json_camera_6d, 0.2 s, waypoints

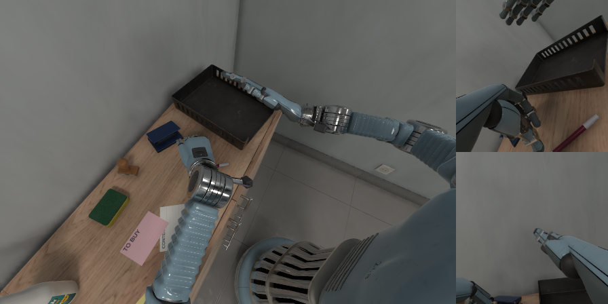R 41 -104 587, -75 57 33, -59 -80 4, 54, tips 57 141 61, 29 204 87, 5 218 92, -19 206 88, -44 175 77. L -85 25 622, -15 52 84, 24 84 -48, 26, tips 16 -67 127, 25 -110 127, 7 -110 127, -11 -111 123, -28 -113 107. Camera 1448, 6 -50 -86
{"right": {"position": [0.041, -0.104, 0.587], "rotation": [-0.288, 0.165, -0.943, -0.595, -0.803, 0.041], "gripper": 0.054, "thumb": [0.057, 0.141, 0.061], "index": [0.029, 0.204, 0.087], "middle": [0.005, 0.218, 0.092], "ring": [-0.019, 0.206, 0.088], "little": [-0.044, 0.175, 0.077]}, "left": {"position": [-0.085, 0.025, 0.622], "rotation": [0.959, -0.126, 0.254, 0.239, 0.843, -0.482], "gripper": 0.026, "thumb": [0.016, -0.067, 0.127], "index": [0.025, -0.110, 0.127], "middle": [0.007, -0.110, 0.127], "ring": [-0.011, -0.111, 0.123], "little": [-0.028, -0.113, 0.107]}}

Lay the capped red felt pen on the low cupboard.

{"right": {"position": [0.041, -0.105, 0.587], "rotation": [-0.289, 0.165, -0.943, -0.595, -0.803, 0.042], "gripper": 0.054, "thumb": [0.058, 0.141, 0.061], "index": [0.029, 0.204, 0.087], "middle": [0.004, 0.217, 0.093], "ring": [-0.020, 0.206, 0.088], "little": [-0.044, 0.175, 0.077]}, "left": {"position": [-0.086, 0.023, 0.612], "rotation": [0.959, -0.126, 0.253, 0.239, 0.841, -0.485], "gripper": 0.026, "thumb": [0.016, -0.068, 0.126], "index": [0.025, -0.110, 0.128], "middle": [0.007, -0.110, 0.127], "ring": [-0.011, -0.111, 0.123], "little": [-0.028, -0.113, 0.106]}}
